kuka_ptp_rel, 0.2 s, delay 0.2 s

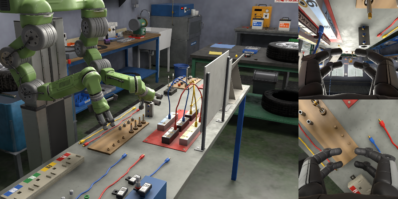R joints -12 -55 67 101 54 -125 96, 343 -95 113, 17 21 -96, 79 -61 0, 27, tips 19 -21 131, 18 22 131, -18 22 130, -18 -22 131. L joints -22 -40 86 47 0 -139 64, 402 274 133, 2 81 -59, -100 2 0, 27, tips 18 22 130, 18 -21 131, -18 -22 130, -18 21 131. Torso joints 802. Base. Camera 1117 -1190 720, -43 84 -34, 89 45 1

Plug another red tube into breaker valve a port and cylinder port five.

R: PTP_REL {A1 -0.22, A2 0.06, A3 0.05, A4 -0.09, A5 -0.09, A6 -0.01, A7 0.20}
R: GRIP(26.9)
L: PTP_REL {A1 0.15, A2 -0.02, A3 -0.06, A4 0.08, A5 -0.13, A6 0.22, A7 -0.25}
L: GRIP(27.1)
SET_base({forward 12.1, left -56.5, turn_left 0.00})
